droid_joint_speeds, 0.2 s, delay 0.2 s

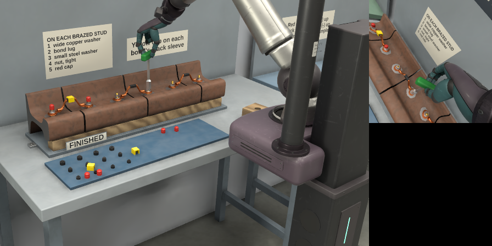R joints -20 41 -33 78 57 44 -62, 683 60 1043, 0 -1 -100, 89 45 -1, 14, tips 15 33 124, 24 61 125, 6 62 125, -10 43 56, -22 42 51. Torso joints 706. Base. Camera -711 1003 1539, 71 -57 -41, -61 -79 4

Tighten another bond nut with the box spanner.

[-0.75, 0.80, -1.22, -0.24, -0.40, 0.55, 2.51, 1.00, 0.000, 0.000, 0.000, 0.000, 0.000, 0.000, 0.000, 0.000, 0.000, 0.000, 0.000, 0.000, 0.000, 0.000, 0.000, -0.003, 0.000, 0.000, 0.00]
